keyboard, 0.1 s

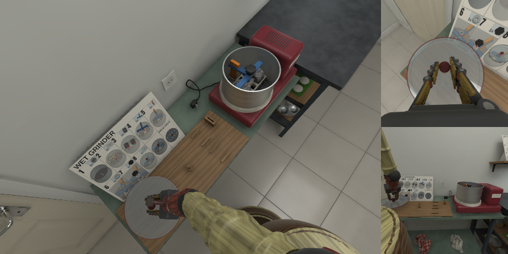R -237 841 35, -64 77 1, 2 0 100, 31. Base. Camera 951, -9 91 40, 100 10 0

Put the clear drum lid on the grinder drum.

> d12 r13 w15 e2 x19
